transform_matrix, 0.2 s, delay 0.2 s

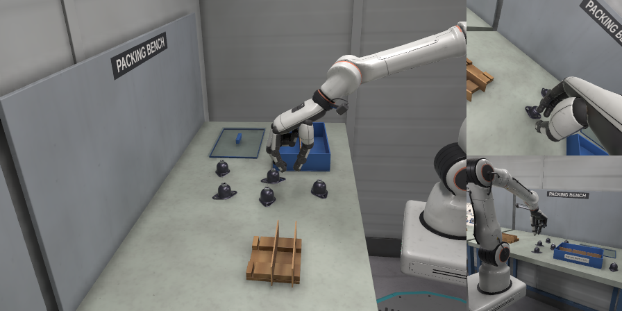R 507 130 124, 5 0 -100, 97 25 5, 18, tips 21 47 177, 34 86 178, 9 86 178, -14 57 93, -30 56 84. Base. Camera 218 1177 655, 37 -83 -42, -92 -38 -6
matrix: -0.248 0.968 0.046 0.507 0.969 0.249 0.004 0.130 -0.008 0.046 -0.999 0.124; gripper: 0.018; thumb: 0.021 0.047 0.177; index: 0.034 0.086 0.178; middle: 0.009 0.086 0.178; ring: -0.014 0.057 0.093; little: -0.030 0.056 0.084
base: 0.000 0.000 0.000

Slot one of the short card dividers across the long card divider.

matrix: -0.236 0.971 0.028 0.492 0.972 0.236 0.009 0.230 0.003 0.030 -1.000 0.119; index: 0.034 0.085 0.178
